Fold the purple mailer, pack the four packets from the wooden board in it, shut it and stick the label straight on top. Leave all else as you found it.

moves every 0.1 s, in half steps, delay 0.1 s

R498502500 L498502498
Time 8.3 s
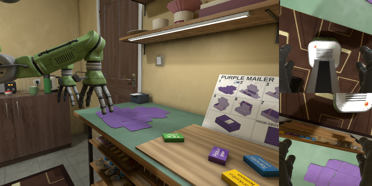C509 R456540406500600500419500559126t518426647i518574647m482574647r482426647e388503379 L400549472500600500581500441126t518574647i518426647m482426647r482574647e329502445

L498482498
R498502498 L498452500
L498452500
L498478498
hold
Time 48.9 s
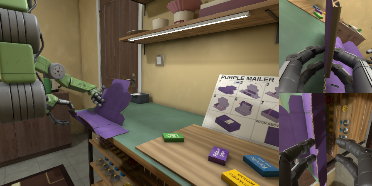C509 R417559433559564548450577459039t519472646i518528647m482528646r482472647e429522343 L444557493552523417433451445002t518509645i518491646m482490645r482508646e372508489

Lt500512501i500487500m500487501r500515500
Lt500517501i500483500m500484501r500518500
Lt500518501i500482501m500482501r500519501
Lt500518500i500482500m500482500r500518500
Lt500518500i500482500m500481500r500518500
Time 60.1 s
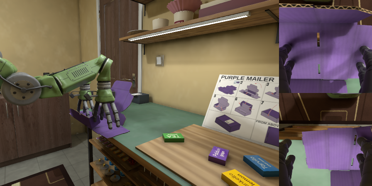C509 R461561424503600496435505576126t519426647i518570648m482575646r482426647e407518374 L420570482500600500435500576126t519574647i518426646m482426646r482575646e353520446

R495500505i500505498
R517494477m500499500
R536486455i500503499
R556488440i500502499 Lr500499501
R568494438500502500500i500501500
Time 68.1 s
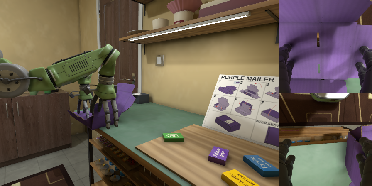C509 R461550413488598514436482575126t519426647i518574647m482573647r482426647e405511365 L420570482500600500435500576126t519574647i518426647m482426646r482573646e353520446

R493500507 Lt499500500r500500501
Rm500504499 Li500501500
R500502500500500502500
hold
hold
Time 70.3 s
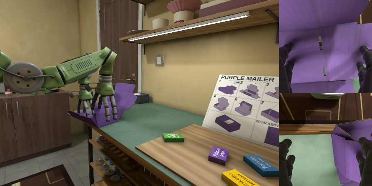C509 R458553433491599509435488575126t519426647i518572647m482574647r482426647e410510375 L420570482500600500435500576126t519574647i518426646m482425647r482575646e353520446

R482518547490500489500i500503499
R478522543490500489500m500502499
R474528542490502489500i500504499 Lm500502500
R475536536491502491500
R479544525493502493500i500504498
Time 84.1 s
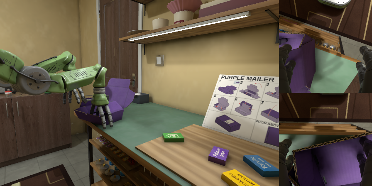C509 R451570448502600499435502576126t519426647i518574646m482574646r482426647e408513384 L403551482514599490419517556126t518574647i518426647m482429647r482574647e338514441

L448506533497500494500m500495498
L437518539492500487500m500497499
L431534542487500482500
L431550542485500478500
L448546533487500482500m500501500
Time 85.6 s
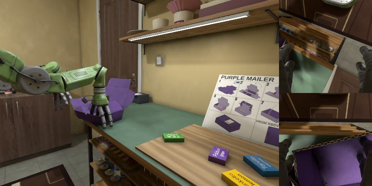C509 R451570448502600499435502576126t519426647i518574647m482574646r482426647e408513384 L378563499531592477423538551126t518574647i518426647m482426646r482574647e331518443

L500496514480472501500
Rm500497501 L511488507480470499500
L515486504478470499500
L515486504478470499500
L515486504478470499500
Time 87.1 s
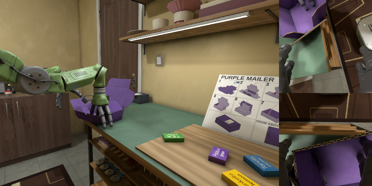C509 R451570448502600499435502576126t519426647i518574647m482574647r482426647e408513384 L389556503556571457419536453126t518574647i518426647m482426646r482574647e333509457

L524512501472476502500e504502514
Rm500497500 L524514501472476504500e504500512
L525512503472476504500e506496511
L524514501472476504500e503498510
L524512501474476504500e503498508
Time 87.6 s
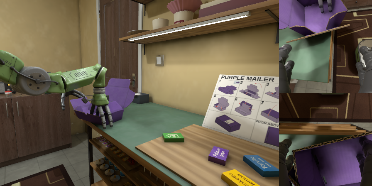C509 R451570448502600499435502576126t519426647i518574647m482573646r482426647e408513384 L396558504564560453432517429126t518574647i518426647m482426646r482574647e335509461

Rm500498501 L524514499472478500500e503500506
Ri500496501 L525516494471480496500e503504508
L527520488474488485500
L526520484479494477500
L517514490489498481500
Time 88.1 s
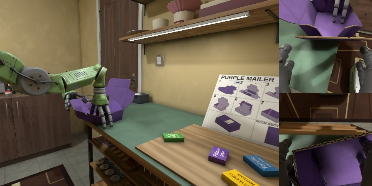C509 R451570448502600499435502576126t519426647i518574646m482573646r482426647e408513384 L404562502575543450444500417126t518574647i518426647m482426646r482574647e336511465

Rm500498502
hold
Rm500499501
hold
Ri500496502
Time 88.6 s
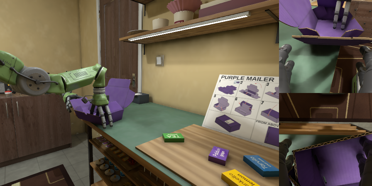C509 R451570448502600499435502576126t519426647i518574647m482574647r482426647e408514384 L405563501577538449445501417126t518574647i518426647m482426646r482574647e336512465

Lt500501499i500498499m500498499r500502499
Lt500508496i500491496m500491496r500509496
Lt500518488i500481489m500481489r500519489
Lt500523484i500476485m500476485r500524485
Lt500518485i500481486m500481486r500519486
Li500489491r500511491
hold
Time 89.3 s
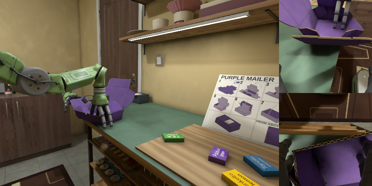C509 R451570448502600499435502576126t519426647i518574647m482574647r482426647e408513384 L405563501577538449445501417126t518600629i518401631m482401631r482599631e336512465

Lt500501499
hold
Rm500499500 L516506496498504500500
L541512488498512498500
L556516482497518496500
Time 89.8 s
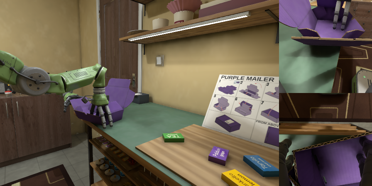C509 R451570448502600499435502576126t519426647i518574647m482574647r482426647e408513384 L409564500575536445441500419126t518601627i518399629m482400630r482602629e339511468

L558516480497518496500
L552514479497514496500
Ri500496501 L539510478498508498500
L533508477498504498500
L531508476500502498500
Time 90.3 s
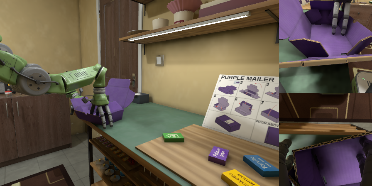C509 R451570448502600499435502576126t519426647i518574646m482574646r482426647e408513384 L422566494569532436432499427126t518601627i518399629m482400630r482602629e348509475

Rm500500501 L525506474499502496500
L515504476497500496500
L504504473495498497500
L494502473495494495500
Ri500496502m500499500 L492500471497488494500
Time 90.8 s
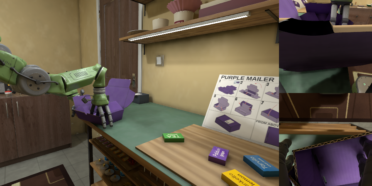C509 R451570448502600499435502576126t519426647i518574646m482574647r482426647e408514384 L425567487571528435433500426126t518601627i518399629m482400630r482602629e347512469

L498500468495478495500
L500500472495480495500
Rm500499500 L500502484497490496500
hold
hold
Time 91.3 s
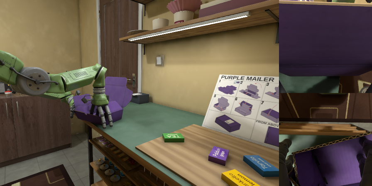C509 R451570447502600498434502575126t519426647i518573647m482574646r482426647e408513384 L424566482579524444442500418126t518601627i518398629m482400630r482602629e341516458

L502504498m500503502r500497502
Ri500497502 L502502500m500509506r500490506
L502502502500500498500m500513508r500487508
Ri500497501 L501502504m500512508r500487508
L501502504500500498500m500509506r500489508
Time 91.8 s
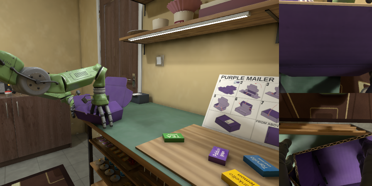C509 R451570447502600498434502575126t519426647i518574647m482574646r482426647e408513384 L424565483580523444442500418126t518601627i518398629m482412638r482589637e342516459

Ri500497501 L501500504m500511507r500488508
L501500506500500498500m500513507r500488507
L503500506498500498500i500501500m500502501r500497501
L503500504t500494504i500509507m500511504r500486505
Lt500487508i500519512m500524507r500473509
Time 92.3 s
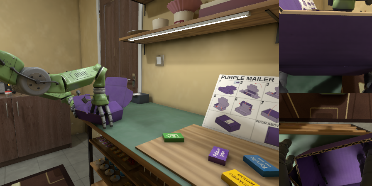C509 R451570448502600498435502576126t519426647i518574647m482574646r482426647e408513384 L424565484580521443442500418126t518600628i518402631m482419643r482583641e342515461

Lt500484510i500526515m500535509r500464510
Li500520510m500533507r500464509
Rm500498501 L502504498500500500500i500511506m500530507r500463509
L502504498i500508504m500530506r500466509
Lm500528506
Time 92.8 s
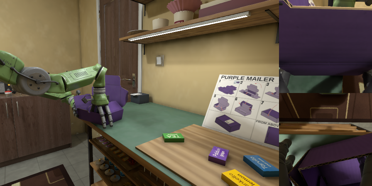C509 R451570448502600498435502576126t519426647i518574647m482574646r482426647e408513384 L424565484580521443442500418126t519588635i518416640m482428645r482579643e342515461

Lt500497502i500507504m500528506r500465509
Lm500529506
Ri500497501 Li500506503r500464509
Rm500498501 Lt500497501
Li500506503r500463509
Lt499498501i500505503
Li500504502m500530506r500462509
hold
Lt500499501i500504502r500461509
R497510496 Li500503502m500531506
R497498505496498499500 Li500502501
R496482515500498500500m500498501 Lr500460508
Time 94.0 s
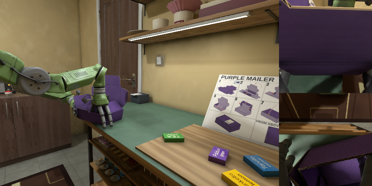C509 R451569448501600498434503575126t519426647i518572647m482573647r482426647e408513385 L424565484580521443442500418126t518589635i518415639m482428645r482578643e342515461

R495468521504498501500 Lt500499500i500502501m500532506
R495460519507498505500i500501500m500501500 Lr500460508
R494458513512498511500i500502499m500501499
R495456505518500516500i500502499m500501499 Lm500533506r500460508
R494452499523500517500 Lt500501500
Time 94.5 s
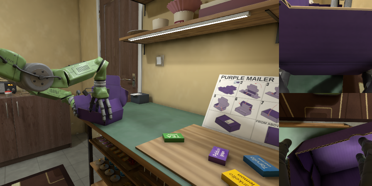C509 R449558453494600508434490574126t519426647i518573647m482573647r482426647e409510385 L425565484580521443442500418126t518588634i518414639m482428645r482577643e342515461

R495448495526500515500 Lr500459508
R499442494530500510500 Lm500534506
R501438490531502506500
R501436490531502506500
R499442490529500506500 Lm500535506
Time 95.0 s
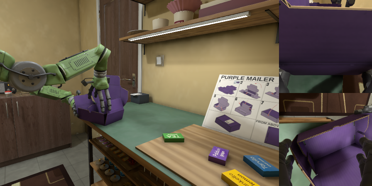C509 R448541452486593535436465568126t519426647i518574647m482574646r482425646e408509376 L424565484580521443442500418126t518590634i518414639m482428645r482577643e342515461

R499466494519500503500
hold
R500502498
hold
R505504495t500503500i500497500m500497500r500503500
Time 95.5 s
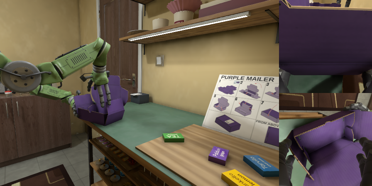C509 R448536452485589542437458565126t519426647i518574647m482574646r482425646e407509373 L425565484580521444442500418126t518590634i518414639m482428645r482577643e342515461

R535506477502500498500t500508500i500491500m500491500r500509500
R567510458501502494500t500511500i500488500m500488500r500512500
R582510448501502492500t500510500i500489500m500488500r500511500
R586508450501500492500t500508500i500489500m500489500r500511500
R589510457501496494500t500506500i500489500m500488500r500511500
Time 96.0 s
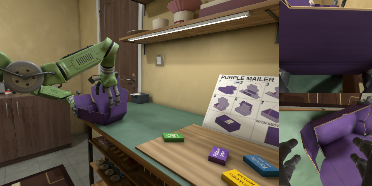C509 R465538441489589543435460565102t519440647i518558647m482558647r482441647e413509372 L425565484580521444442500418126t518590634i518414639m482428645r482577643e342515461

R593512469501488494500t500505500i500489500m500488500r500511500
R594516479499480496500t500506500i500489500m500488500r500511500
R591522487498476500500t500507499i500489500m500488500r500512500
R578530495497476508500t500508499i500489500m500488500r500512500
R561536502494478517500t500509500i500488500m500488500r500512500
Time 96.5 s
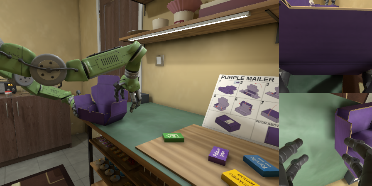C509 R490543436479589540425459552074t519451647i518541647m482539647r482459647e434501377 L425565484580521444442500418126t518590634i518414639m482428645r482577643e342515461

R531532506494484517500t500509500i500488500m500490500r500512500
R505528507494492515500t500509500i500495500m500495500r500505500
R491526507494496515500t500511500i500495500m500497500r500505500
R489520508496498513500i500499500r500501500
R493512505499498506500t500507499i500485497m500486497r500515497
